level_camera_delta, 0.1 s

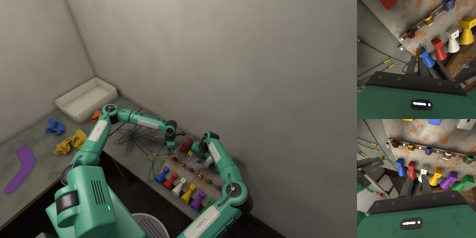R 99 982 510, -46 86 -20, 86 38 -35, 27. L -49 1026 584, -7 94 -33, 22 -30 -93, 10. Base. Camera 1145, 1 76 66, 100 -1 0

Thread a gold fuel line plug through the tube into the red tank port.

R484520539488520499500 L502533481499466499490 B500500500
